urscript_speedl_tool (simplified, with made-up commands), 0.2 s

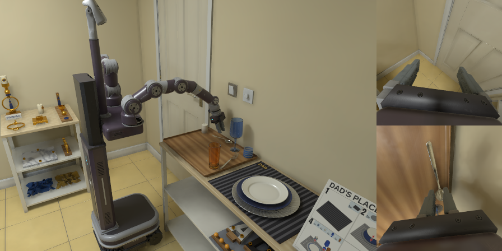R 227 788 1716, 30 95 -4, 77 -21 61, 22. L -566 729 2190, 38 51 77, 90 -3 -43, 94. Base. Camera 1674, 0 40 92, 100 0 0

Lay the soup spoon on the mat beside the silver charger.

right: speedl(in_tool([0.039, 0.027, 0.005, 0.14, -0.07, -0.08]), a=5)
right: rq_move(196)
left: speedl(in_tool([0.000, -0.001, 0.002, 0.00, 0.00, 0.00]), a=5)
left: rq_move(0)
set_base([0.000, 0.000, 0.00])
